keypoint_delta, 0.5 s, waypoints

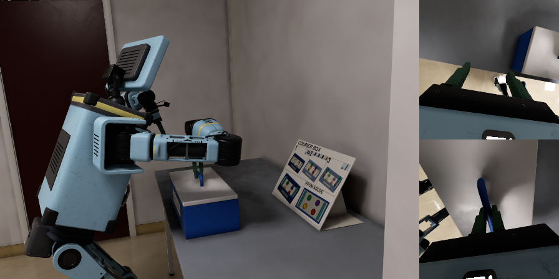R -73 414 1345, 0 100 1, 97 -1 24, 13. L -263 280 1696, 33 94 7, 23 -1 -97, 80. Base. Camera 591, -1 19 98, 100 6 0

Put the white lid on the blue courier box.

R496447494459500490542500510 L500500500 B500500500
